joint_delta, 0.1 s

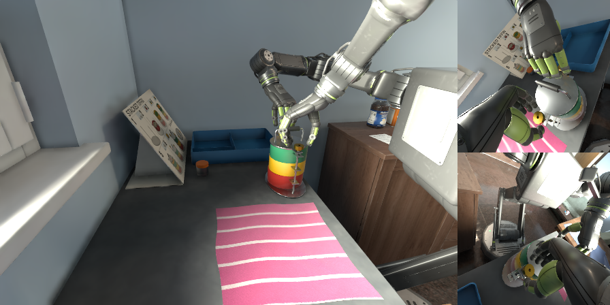R joints 103 47 -93 90 133 -98 -90, 413 -203 186, 3 -4 -100, -75 66 -5, 37, tips 15 21 124, 21 73 125, 4 73 125, -12 73 122, -28 75 109. L joints 137 6 -114 117 90 -57 97, 368 -60 186, -6 2 -100, -97 24 7, 38, tips 15 -20 124, 21 -73 125, 4 -73 125, -12 -73 122, -27 -76 109. Torso joints 285. Base. Camera 456 565 420, 17 -90 -41, -98 -18 -1

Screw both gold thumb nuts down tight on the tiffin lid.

R510425479462478379272501t500500500i500500500m500500500r500500500l500500500 L493414524424587333734501t500500500i500500500m500500500r500500500l500500500 B500500500
